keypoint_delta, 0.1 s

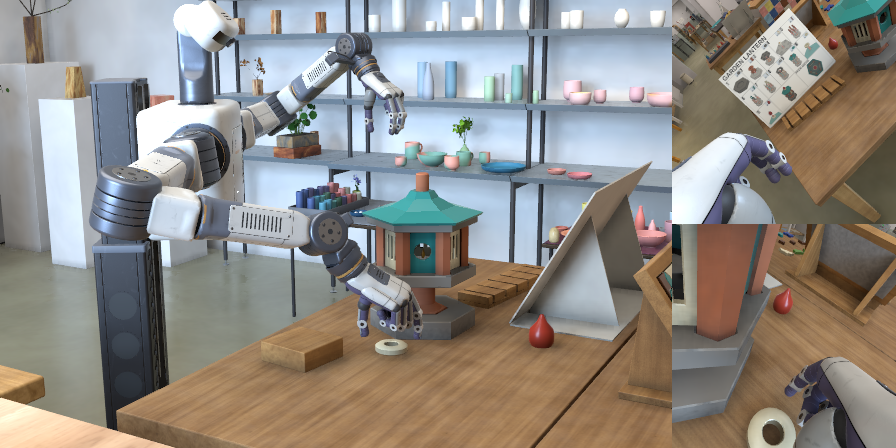R 86 511 1506, 6 97 25, 98 0 -22, 52, tips 15 1 124, 15 93 125, 6 43 74, -10 40 66, -21 39 60. L 109 235 2225, 0 100 0, -72 0 69, 58, tips 16 -10 124, 24 -83 126, 6 -83 125, -10 -41 66, -21 -39 60. Base. Camera 547, 0 21 98, 100 2 0

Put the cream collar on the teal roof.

R500502500503500499495501501t500503500i500497500m500500500r500501500l500500500 L500500500497500503503500497t500501500i500500499m500499501r500500500l500500500 B500500500
